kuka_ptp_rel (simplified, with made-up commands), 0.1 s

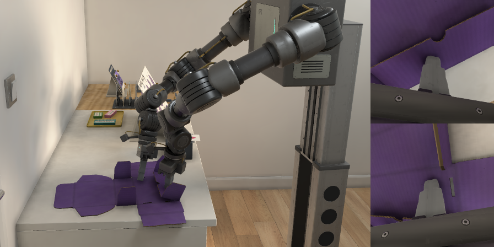R joints 46 20 -75 71 -48 -29 116, 535 -94 17, 21 30 -93, 4 -95 -30, 0. L joints 67 6 -118 82 -40 -20 123, 449 7 25, 11 -25 -96, -61 -78 13, 0. Torso joints 903. Base. Camera 679 1500 745, -18 -93 -31, -98 18 1

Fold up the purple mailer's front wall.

L: GRIP(0.5)
